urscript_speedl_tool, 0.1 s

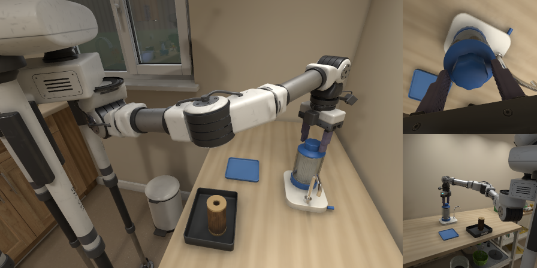R 329 361 532, 1 100 0, 39 0 -92, 59. Base. Camera 555, -3 50 86, 100 6 0

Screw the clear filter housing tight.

speedl(in_tool([0.000, 0.001, 0.000, 0.04, 0.05, -2.05]), a=5)
rq_move(119)
set_base([0.000, 0.000, 0.00])
